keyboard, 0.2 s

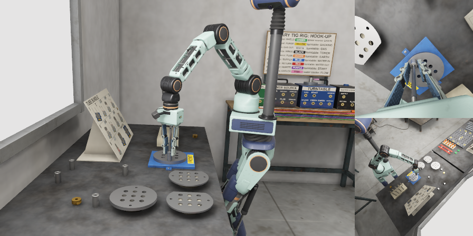R -17 437 1249, 1 100 2, -86 -1 51, 26. Base. Camera 1360, 1 23 97, 100 -4 0

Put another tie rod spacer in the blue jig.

> r1 z36
